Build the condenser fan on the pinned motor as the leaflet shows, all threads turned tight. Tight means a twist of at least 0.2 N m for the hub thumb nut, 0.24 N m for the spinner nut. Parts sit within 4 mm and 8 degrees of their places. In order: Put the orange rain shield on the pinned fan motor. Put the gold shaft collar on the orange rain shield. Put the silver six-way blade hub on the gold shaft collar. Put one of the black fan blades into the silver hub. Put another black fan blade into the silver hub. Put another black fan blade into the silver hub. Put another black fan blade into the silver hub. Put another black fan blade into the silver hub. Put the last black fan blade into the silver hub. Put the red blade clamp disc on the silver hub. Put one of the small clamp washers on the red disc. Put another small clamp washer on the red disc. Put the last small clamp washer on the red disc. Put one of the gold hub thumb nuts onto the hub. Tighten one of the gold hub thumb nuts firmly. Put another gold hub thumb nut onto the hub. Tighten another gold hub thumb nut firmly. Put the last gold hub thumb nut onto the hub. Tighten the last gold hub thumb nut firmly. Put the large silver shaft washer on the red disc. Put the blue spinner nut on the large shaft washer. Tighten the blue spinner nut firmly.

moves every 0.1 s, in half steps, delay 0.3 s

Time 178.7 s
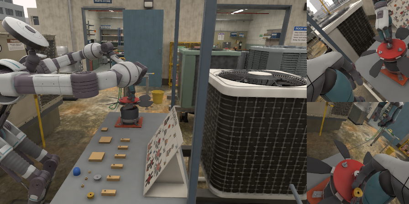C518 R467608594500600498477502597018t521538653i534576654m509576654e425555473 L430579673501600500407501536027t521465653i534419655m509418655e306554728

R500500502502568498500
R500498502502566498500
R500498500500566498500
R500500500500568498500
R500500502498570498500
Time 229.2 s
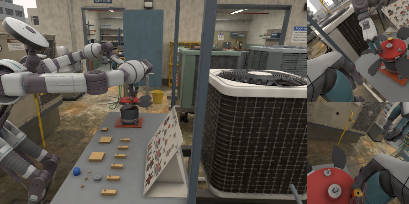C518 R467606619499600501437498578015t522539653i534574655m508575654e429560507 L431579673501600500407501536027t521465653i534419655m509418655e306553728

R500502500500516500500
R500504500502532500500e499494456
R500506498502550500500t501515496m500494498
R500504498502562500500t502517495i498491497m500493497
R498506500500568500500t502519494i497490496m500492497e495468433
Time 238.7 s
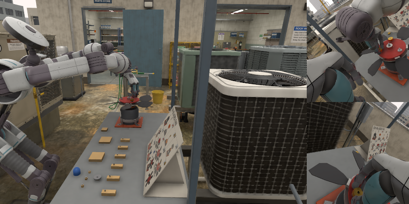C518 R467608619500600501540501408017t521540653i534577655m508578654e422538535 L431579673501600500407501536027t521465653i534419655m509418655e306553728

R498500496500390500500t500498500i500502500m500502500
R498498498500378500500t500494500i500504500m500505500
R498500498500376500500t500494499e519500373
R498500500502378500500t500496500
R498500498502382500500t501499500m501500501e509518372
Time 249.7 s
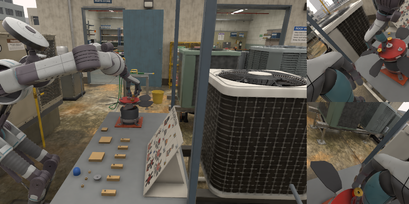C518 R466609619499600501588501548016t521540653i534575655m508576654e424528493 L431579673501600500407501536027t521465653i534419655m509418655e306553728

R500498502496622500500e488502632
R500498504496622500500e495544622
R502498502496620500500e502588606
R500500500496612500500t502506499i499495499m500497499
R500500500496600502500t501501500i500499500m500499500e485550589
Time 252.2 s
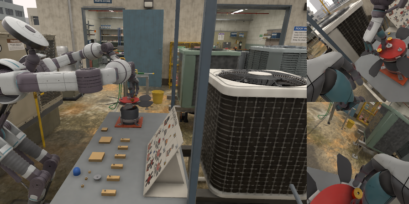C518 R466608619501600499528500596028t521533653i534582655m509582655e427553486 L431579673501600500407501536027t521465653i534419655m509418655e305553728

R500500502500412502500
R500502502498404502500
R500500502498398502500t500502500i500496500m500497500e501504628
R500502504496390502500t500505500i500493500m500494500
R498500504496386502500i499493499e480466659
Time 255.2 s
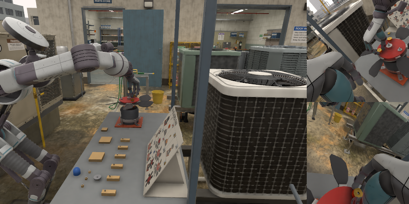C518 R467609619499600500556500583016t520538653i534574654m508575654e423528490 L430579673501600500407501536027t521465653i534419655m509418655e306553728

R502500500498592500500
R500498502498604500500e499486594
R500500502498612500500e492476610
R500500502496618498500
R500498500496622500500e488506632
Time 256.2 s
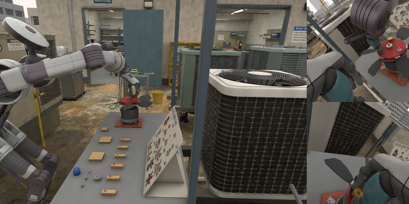C518 R467608619500600502573501431016t520539653i534575654m508575654e422530525 L430579673501600500407501536027t521465653i534419655m509418655e306553728

R496498500498486500500e501492492
R496500498500428502500t500499500i500501500m500501500e516494439
R498502498500394500500i500501500
R502496500500380500500t500495500i500504500m500505500
R498500500500376500500e519498375
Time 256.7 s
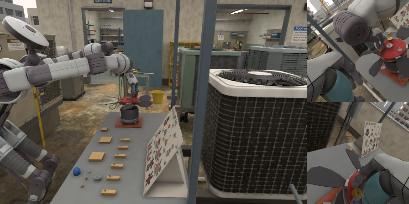C518 R467609619500600500541500409019t521537653i534577655m508577654e421540539 L430579673501600500407501536027t521465653i534419655m509418655e306553728

R498500500500378500500t500497500
R498500500502380500500t500501500i500502500
R500496498504386500500e505518380
R500500496504390500500t501501500
R500498498504400500500e498526412
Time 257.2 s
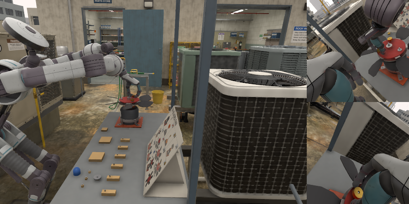C518 R466609620500600498599500489029t521532653i534581655m508581654e426539512 L430579673501600500407501536027t521465653i534419655m509418655e306554728

R498504498502408502500m501501500
R502498500502416502500
R504496500504422502500e500538468
R504500500504426502500
R502500500502426502500
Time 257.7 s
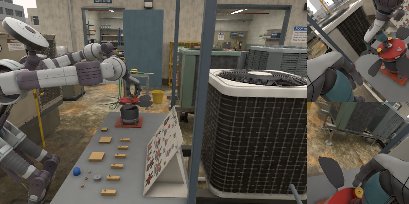C518 R466609619500600498571501570028t521533653i534582655m509582654e427545489 L430579673501600500407501536027t521465653i534419655m509418655e306554728

R502500500502426502500
R502500500502424502500
R502500500500420502500
R500500502500416502500
R500500502500410502500
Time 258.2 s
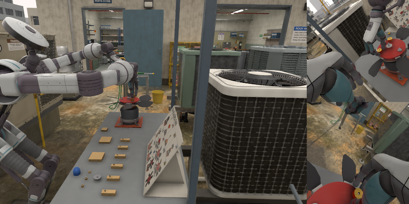C518 R466609619500600499520501598028t521533653i534582655m509583655e428557487 L430579673501600500407501536027t521465653i534419655m509418655e306554728

R500502502500402502500
R500502502498394500500t500503500i500497500m500497500e497502630
R500500504498388500500t500505500i500494500m500495500
R498500504496388500500t500505500m500495500e480462659
R496500504496398502500t500505500i499494500m500495500e473438646
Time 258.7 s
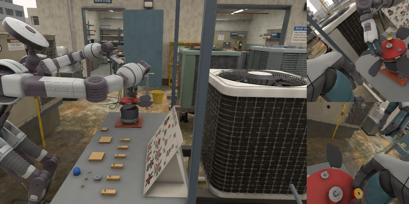C518 R467609619500600501439499579028t521533653i534582655m509582655e429569504 L431579673501600500407501536027t521465653i534419655m509418655e306554728

R498496504496420500500t500500499i499494500m500495500e472438614
R500494500496454500500t499502500i500499500m500499500
Rt499506498i500497498m499498498
Rt500512497i499496498m499497498
Rt500513497i499495498m500495498
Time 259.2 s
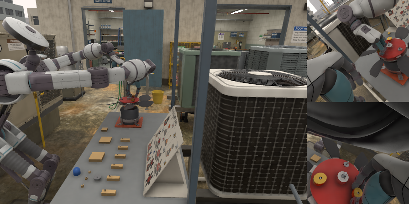C518 R466609620500600501400500508019t522536654i534575656m510576655e424560537 L430579673501600500407501536027t521465653i534419655m509418655e306554728

Rt501512497i499494498
R500498500500510500500t501512497m500494498
R500500500500538500500t501511498
R500500498500570500500t501512497e523506399
R500498496502596498500
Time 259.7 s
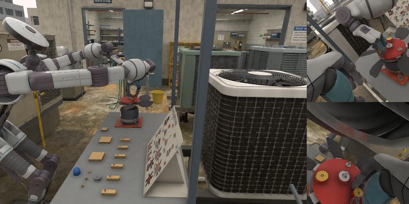C518 R467609620500600500400500506017t522538653i534575654m509577655e423558541 L431579673501600500407501536027t521465653i534419655m509418655e306554728

R500498496502610500500e524500341
R498498498504614500500
R498498500504610500500e504478362
R498498500504600500500
R498498500504590500500e491450409
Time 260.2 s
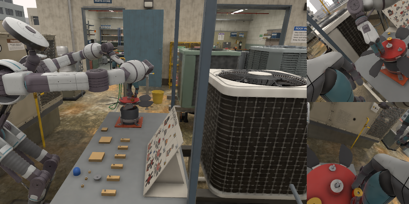C518 R467609619501600498422502563017t521539653i534575654m509577655e428559517 L431579673501600500407501536027t521465653i534419655m509418655e306554728

R496500500504582500500
R496498500504576498500e485420453 Le500502500
R498498500504572498500
R498498500502568498500e480404495
R498498500502564500500t504512497m499493497
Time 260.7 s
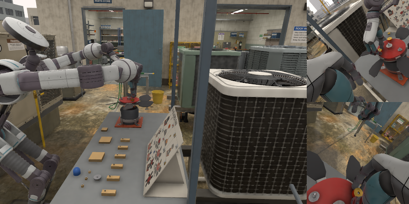C518 R466609619499600499503501600017t520539653i534575654m509577655e428549491 L431579673501600500407501536027t521465653i534419655m509418655e306554728

R498498502500562498500
R498500500500566498500e486442529
R500500502500568498500e498486524
R500500500500572500500e511528519
R502500500498584500500e513530543
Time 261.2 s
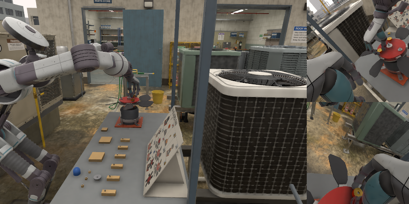C518 R466609619499600500557500582016t521539653i534575654m508577654e423528490 L431579673501600500407501536027t521465653i534419655m509418655e306554728

R502500502498598500500
R500498504498610498500e497480602
R500498504498616498500
R502498502496620498500e488490634
R502498502496622500500
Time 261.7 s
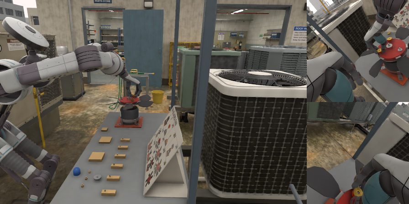C518 R466609619498600501595501531016t522539653i534575654m508576654e424529499 L431579672501600500407501536027t521465653i534419655m509418655e306554728

R502498502496620500500e502574616
R502500502496616500500t502510497m500495498e504602605
R502502500496606502500t501504499i499498499m500498499
R500498500496590500500t500499500i500501500m500500499e482524585 Le500500500
R496498500496534500500t500499500m500500499
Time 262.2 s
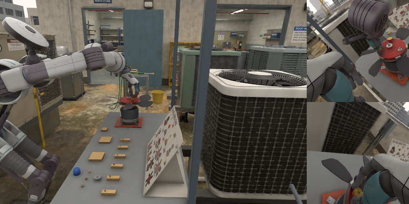C518 R466609620500600502569502427016t522539653i534575654m508576654e423532526 L430579673501600500407501536027t521465653i534419655m509418655e306554728

R496498500496468500500t500499500i500501500m500501500e503490480
R498500498498414500500t500499500i500501500e519494429
R500500496500388500500t500498500i500502500m500502500
R500498498502378500500t500495500i500504500m500505500
R498500498502376500500m500503500
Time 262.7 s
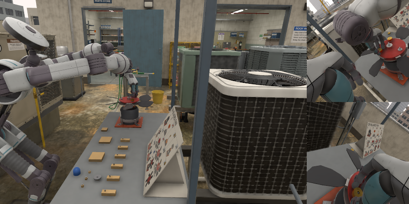C518 R467609620500600500545500411020t521537653i534577654m508578654e422541538 L430579673501600500407501536027t521465653i534419655m509418655e306554728

R498500500502378500500i500503500
R498500498502382500500t500500499
R500500498502388500500t500501500i499501500m501500500e504526386
R502500498504394500500
R502498500504404500500e498530418
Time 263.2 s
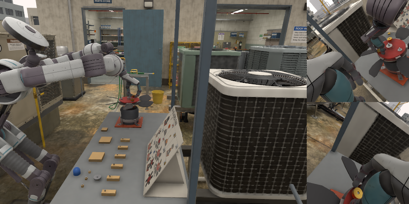C518 R466609620500600499600500495029t521532653i534582654m508582654e426539510 L430579673501600500407501536027t521465653i534419655m509418655e306554728

R500502498504412502500m500501500
R502500500504418502500
R502498500504422502500e502540476
R502500498502426502500
R502500500502428502500
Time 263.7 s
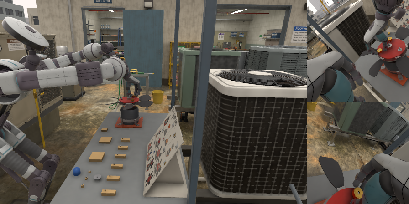C518 R466609619500600499568501573028t521533653i533582655m509582654e427546489 L430579673501600500407501536027t521465653i534419655m509418655e306554728

R502502500502428502500
R504502500500426502500
R502502502500422502500
R500502502500416502500
R500502502500408502500
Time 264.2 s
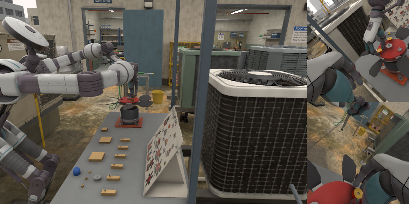C518 R466609619501600500510500600028t521533653i533582655m509582654e428557487 L431579673501600500407501536027t521465653i534419655m509418655e306554728

R500500502498402502500
R500502504498394502500t500504500i500497500m500497500e496496636
R498502504496388502500t500505500i500495500m500496500
R498500504496390500500t500505500m500496500e479460655
R498496504496400500500t500505500i500495500m500496500e470436640
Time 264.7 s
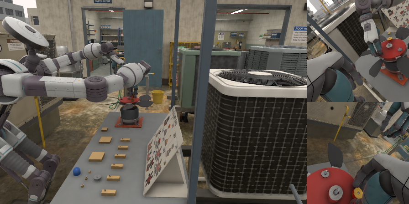C518 R467609619501600501436500577028t521533653i533582655m509582654e429569505 L431579673501600500407501536027t521465653i534419655m509418655e306554728

R498496502496426500500t499500500i500495500m500496500e472442606
R498496500496462500500t499502499i500499500m500501500
Rt500507498i500498499m500499499
Rt501513496i499497498m500497498
Rt501513496i499495498m500495498
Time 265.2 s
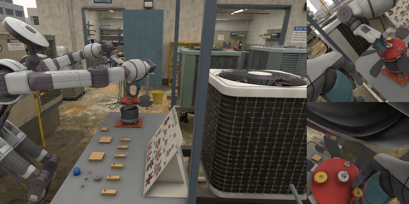C518 R466609620500600501400500507020t522536654i534576655m509577655e424559538 L430579673501600500407501536027t521465653i534419655m509418655e306554728

R498498500498514500500t502518495i499492498m499492497
R498498500498544500500t503526491i498488496m499488495
R500498498500576500500t503526491i498488496m499487495e526508396
R500498498502600500500t503526490i498487495
R500498498502612500500t503526491e521500343
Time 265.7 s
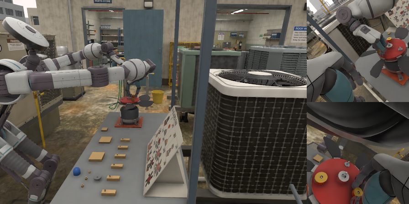C518 R466609620500600499401500512016t522540653i534576654m509577654e423558539 L431579673501600500407501536027t521465653i534419655m509418655e306554728

R498498500504614500500
R498498500504608500500e500474358
R498498502506598500500
R498498502504590498500e490442413
R498498502504582498500
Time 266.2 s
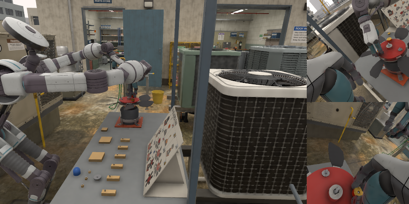C518 R466609619500600498447502585014t520541653i535575654m508576653e429559508 L431579673501600500407501536027t521465653i534419655m509418655e306554728

R500498502504574498500e485418461 Le498500500
R500498502502570500500t506526490i497488496
R500498502502566500500
R500498504502564500500e479408514
R500498504502564500500
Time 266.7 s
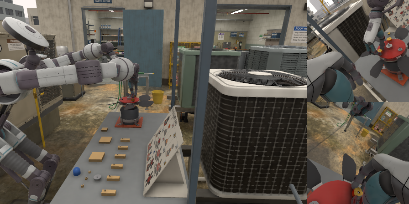C518 R466609619500600499518501598014t520541653i535575654m508576654e427544489 L431579673501600500407501536027t521465653i534419655m509418655e306554728

R500498504500566498500e488450527
R500498504498568498500e502500522
R502498502498574500500e514538523
R504498502500588500500
R502498504500600500500
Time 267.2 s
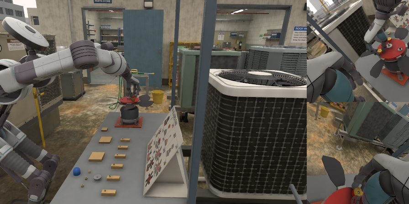C518 R465609619500600500568500573014t521541653i534575654m508576654e422524492 L430579673501600500407501536027t521465653i534419655m509418655e306553728

R500498506498610498500
R500498506496616500500e493490622
R502498504496622500500e488496635
R502498502496624500500e491526628
R500496502496622500500e502582610
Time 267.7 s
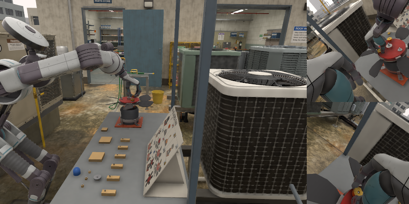C518 R466609620499600502600501499014t521541652i534575654m508576654e424527505 L430579673501600500407501536027t521465653i534419655m509418655e306553728

R500498502496616502500
R500500502496604504500t508525491i497487495m500487494
R496498502496586502500e480524579
R494498502498552502500e484502549
R494496500498522502500
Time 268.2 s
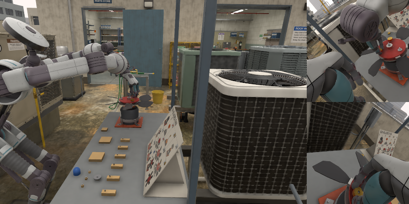C518 R467609620501600502550501413014t519542652i535575654m508577654e423539532 L431579673501600500407501536027t521465653i534419655m509418655e306554728

Rt510525491
hold
Rt508519494i497490497m499490496
R496498500t502506499i499497499m500496499
R498498500t499500500i500501500m501500500
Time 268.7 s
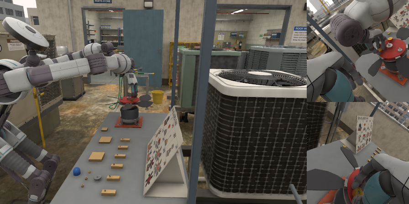C518 R467609620501600501521500402014t519542652i535575654m509577654e420541543 L431579673501600500407501536027t521465653i534419655m509418655e306554728

R498500500t500499500m500501500
R498500500500496502500i500501500
R498500500500472500500t501500500i500501500m500501500e508498477
R498498500500444500500t501498500i500503500m500503500e515498453
R496500498500416500500t501497499i500504499m500504499e522496425
R498498496500400500500t500497499m500504499
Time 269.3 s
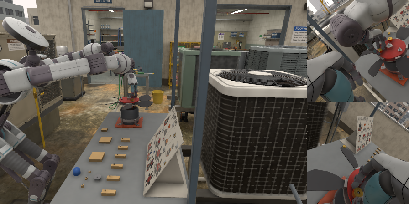C518 R467609620500600500522500402018t518539653i535577654m509579654e420541543 L431579673501600500407501536027t521465653i534419655m509418655e306554728

R498502494500392500500t500498500i500501500
R498498496502390500500t501498501i499501501m500500501
R498500496502392500500t502498501m500498501
R500500498502394500500t503500501m500500501
R500500498502398500500t502504500i500496500m500498500
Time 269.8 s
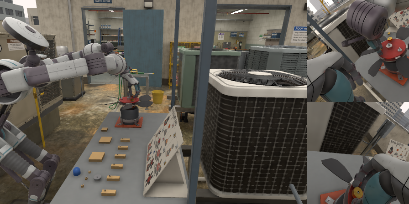C518 R467609620500600499581499441026t519536652i535581654m509584653e425539525 L431579673501600500407501536027t521465653i534419655m509418655e306554728

R500502498502404502500t501504500m500495500e501522400
R500502498502418502500t500504500i500495500 Le500500500
R502500498502436502500t500503500i499495500m500495500
R502498500504464500500t500503500i499500500m500501500
Rt500502499i499499499m500499499
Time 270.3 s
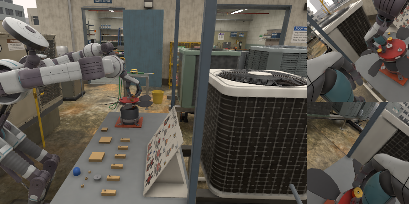C518 R466609619501600499598500520024t521537653i534580654m509582654e427541498 L431579673501600500407501536027t521465653i534419655m509418655e306554728

R500502500502498502500t500507498i499497499m500497499
Ri500495499m500495499
Ri500496499
Rt499507498i500496499
hold
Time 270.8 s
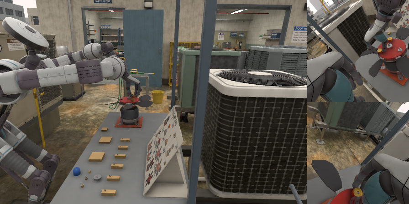C518 R466609619500600500584500555019t522539653i533578655m509579654e427543490 L430579673501600500407501536027t521465653i534419655m509418655e306554728

R500502500
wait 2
R500502500500526500500t500512497i499494499m500494498
R498504500500554500500t500518494i498491497m500491496
R498504502500582500500t501519494i498490497m499490496e501478568
R500502502498600500500t503521493i498489496m499489495
R500502502498614500500t506523492i498489496m499487494e497488618
